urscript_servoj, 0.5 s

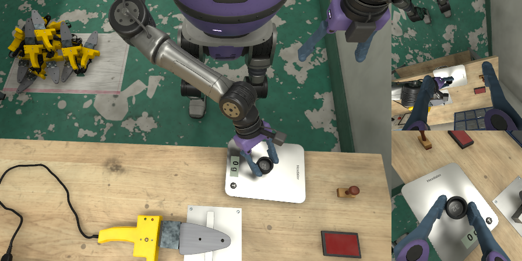R joints 72 0 -88 57 -123 45 26, 649 106 60, 49 41 -77, 64 -77 0, 42. L joints 109 42 -92 101 106 -98 59, 471 205 298, 0 0 -100, 0 100 0, 100. Torso joints 286. Camera 836 -24 761, -37 -8 -93, -6 100 -6
servoj([1.2550, -0.0034, -1.5359, 1.0023, -2.1538, 0.7866, 0.4621]) # right
rq_move(147) # right
servoj([1.9023, 0.7388, -1.6009, 1.7592, 1.8495, -1.7130, 1.0382]) # left
rq_move(0) # left
set_torso([0.286])

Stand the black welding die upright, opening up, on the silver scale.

servoj([1.2386, -0.0136, -1.5422, 0.9841, -2.1659, 0.7686, 0.4636]) # right
rq_move(160) # right
